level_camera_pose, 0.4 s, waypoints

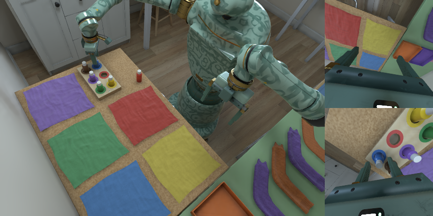R -262 771 753, 0 100 0, 3 0 -100, 50. L 248 552 347, -15 98 -15, 69 0 -72, 110. Base. Camera 1636, 9 85 52, 99 -11 0
R435693438500600500503500400050 L562638337485598485569500428110 B500500500

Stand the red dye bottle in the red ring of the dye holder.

R444678436500600500506500400050
